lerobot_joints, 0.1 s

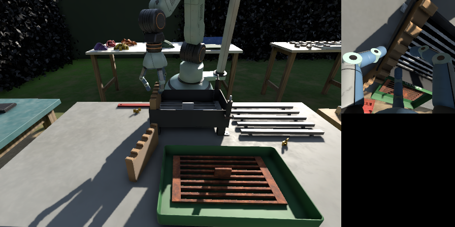R joints 37 2 117 8 53 -123, 298 -224 176, -1 0 -100, 14 99 0, 51, tips 0 -33 147, 29 17 147, -29 17 147. Torso joints 163. Base. Camera 996 -228 451, -86 8 -50, 10 99 -2
{"j1.pos": 36.9, "j2.pos": 1.9, "j3.pos": 116.8, "j4.pos": 7.8, "j5.pos": 53.0, "j6.pos": -123.1, "grip.pos": 36, "thumb_x.pos": 0.0, "thumb_y.pos": -33.5, "thumb_z.pos": 146.5, "index_x.pos": 28.6, "index_y.pos": 16.9, "index_z.pos": 146.7, "middle_x.pos": -28.7, "middle_y.pos": 17.2, "middle_z.pos": 147.0, "t1.pos": 163.2, "forward.pos": 0.0, "left.pos": 0.0, "turn_left.pos": 0.0}

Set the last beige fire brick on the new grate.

{"j1.pos": 36.7, "j2.pos": 1.2, "j3.pos": 112.7, "j4.pos": 7.4, "j5.pos": 57.8, "j6.pos": -121.6, "grip.pos": 35, "thumb_x.pos": 0.0, "thumb_y.pos": -33.3, "thumb_z.pos": 146.5, "index_x.pos": 28.6, "index_y.pos": 17.0, "index_z.pos": 147.0, "middle_x.pos": -28.6, "middle_y.pos": 17.0, "middle_z.pos": 147.0, "t1.pos": 163.2, "forward.pos": 0.0, "left.pos": 0.0, "turn_left.pos": 0.0}
